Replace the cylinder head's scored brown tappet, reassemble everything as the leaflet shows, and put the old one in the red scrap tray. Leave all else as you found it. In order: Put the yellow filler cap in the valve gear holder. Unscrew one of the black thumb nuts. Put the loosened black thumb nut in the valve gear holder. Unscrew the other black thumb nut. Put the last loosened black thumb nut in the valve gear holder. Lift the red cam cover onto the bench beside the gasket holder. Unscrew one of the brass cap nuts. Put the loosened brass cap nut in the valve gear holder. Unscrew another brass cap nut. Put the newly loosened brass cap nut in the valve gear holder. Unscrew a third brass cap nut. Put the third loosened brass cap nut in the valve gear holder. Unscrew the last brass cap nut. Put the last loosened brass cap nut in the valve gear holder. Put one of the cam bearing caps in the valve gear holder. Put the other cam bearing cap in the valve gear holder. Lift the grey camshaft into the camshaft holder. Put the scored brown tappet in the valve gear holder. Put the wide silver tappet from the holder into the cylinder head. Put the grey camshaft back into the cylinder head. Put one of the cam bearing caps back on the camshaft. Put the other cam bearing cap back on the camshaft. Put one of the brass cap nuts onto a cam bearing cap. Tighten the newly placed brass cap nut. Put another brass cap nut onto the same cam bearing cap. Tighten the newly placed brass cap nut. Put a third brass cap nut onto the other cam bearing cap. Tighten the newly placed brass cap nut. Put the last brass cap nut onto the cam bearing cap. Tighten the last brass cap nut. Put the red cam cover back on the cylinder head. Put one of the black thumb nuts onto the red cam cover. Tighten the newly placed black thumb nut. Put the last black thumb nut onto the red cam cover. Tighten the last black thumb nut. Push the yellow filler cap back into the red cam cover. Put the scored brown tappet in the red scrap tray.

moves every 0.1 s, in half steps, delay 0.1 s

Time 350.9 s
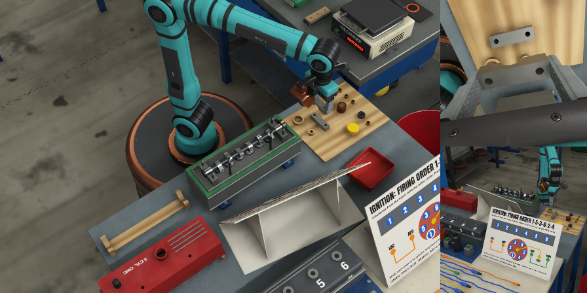C554 R552854539501600501556500417079

R406436439
R404442438
R401448436
R399450434
R397454435
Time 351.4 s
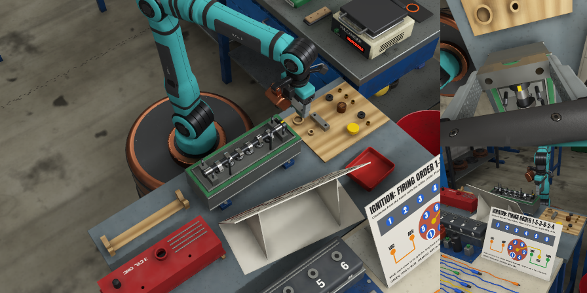C554 R531839525501600501556500417079

R398460433
R396464432
R396466432
R393470433
R393476433
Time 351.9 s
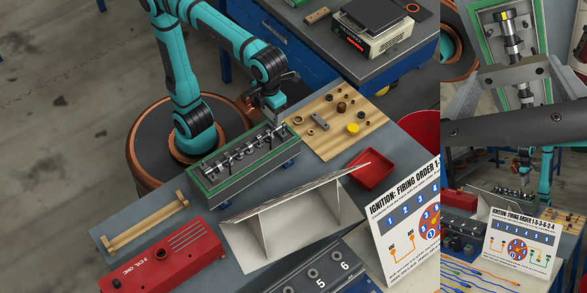C554 R508830510501600501556500417079

R393482430
R393488430
R391494429
R393502430
R394514431
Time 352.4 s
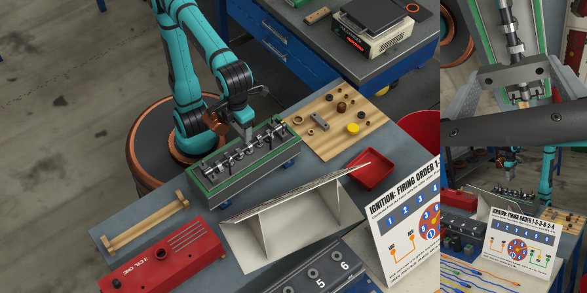C554 R481827493501600501556500417079

R398528433
R411548442
R429562455
R456566473
R477558487
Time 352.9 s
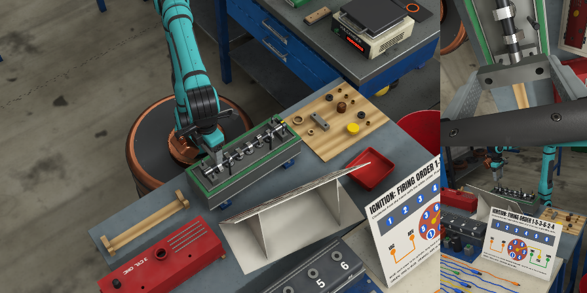C554 R463834480501600501556500417079

R492538497
R499516502
hold
hold
hold
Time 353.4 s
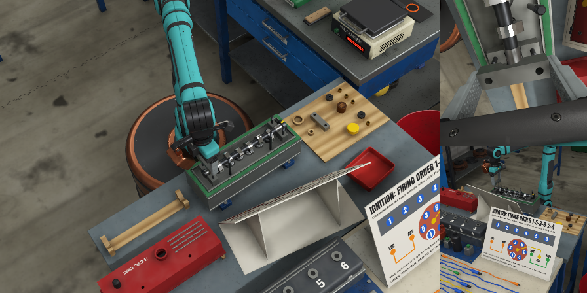C554 R460842478500600500556500417079

hold
hold
R502498504
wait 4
R498502503
R498506503
R499510502
